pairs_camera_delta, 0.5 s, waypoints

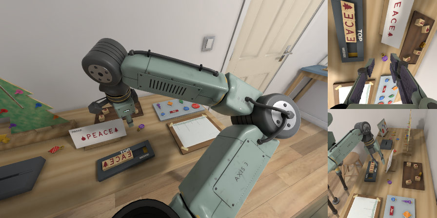R -140 37 428, -11 53 84, -50 -76 41, 38. Base. Camera 445, 0 -78 -63

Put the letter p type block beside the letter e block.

position x=-20 y=-80 z=+121 rotation rx=+3.9 ry=-4.3 rz=-8.1 | base forward=-1 left=+0 turn_left=+0.0
